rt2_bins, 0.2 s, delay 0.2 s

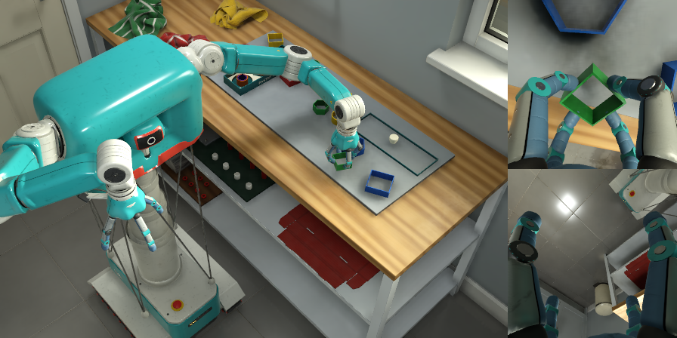R 432 -241 387, 0 0 -100, 0 100 0, 126, tips 0 -73 123, 72 0 123, 0 72 123, -72 0 123. L 428 497 63, 0 0 -100, 49 87 0, 45, tips 0 30 122, 29 0 123, 0 -29 122, -30 0 122. Base. Camera 1206 -560 1459, -50 44 -75, 67 74 -2

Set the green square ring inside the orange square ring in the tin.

0 128 128 128 128 128 128 0 128 128 128 128 128 128 128 128 128 128 128 128 96 143 132 128 128 135 193 128 128 128 128 128 128 128 128 128 128 128 128 128 128 128
